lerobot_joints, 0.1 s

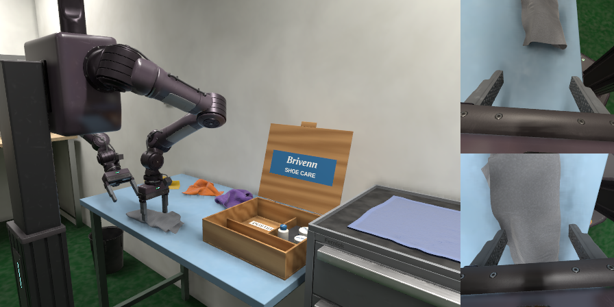R joints 67 14 -116 101 -63 -27 79, 282 -19 39, -1 0 -100, -99 -13 1, 88. L joints 10 72 -59 104 -34 17 12, 284 199 58, 0 -72 -69, -100 0 0, 95. Torso joints 861. Base. Camera -363 -1035 523, 71 68 -21, 69 -72 0
{"right_j1.pos": 67.3, "right_j2.pos": 13.6, "right_j3.pos": -115.9, "right_j4.pos": 101.3, "right_j5.pos": -63.2, "right_j6.pos": -27.4, "right_j7.pos": 79.0, "right_grip.pos": 80, "left_j1.pos": 9.6, "left_j2.pos": 72.4, "left_j3.pos": -59.3, "left_j4.pos": 104.2, "left_j5.pos": -34.4, "left_j6.pos": 17.2, "left_j7.pos": 12.2, "left_grip.pos": 87, "t1.pos": 860.7, "forward.pos": 0.0, "left.pos": 0.0, "turn_left.pos": 0.0}

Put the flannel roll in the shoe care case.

{"right_j1.pos": 66.8, "right_j2.pos": 13.5, "right_j3.pos": -116.2, "right_j4.pos": 100.3, "right_j5.pos": -62.4, "right_j6.pos": -27.5, "right_j7.pos": 78.1, "right_grip.pos": 80, "left_j1.pos": 9.6, "left_j2.pos": 72.4, "left_j3.pos": -59.3, "left_j4.pos": 104.2, "left_j5.pos": -34.4, "left_j6.pos": 17.2, "left_j7.pos": 12.2, "left_grip.pos": 87, "t1.pos": 860.7, "forward.pos": -0.1, "left.pos": 0.0, "turn_left.pos": 0.0}
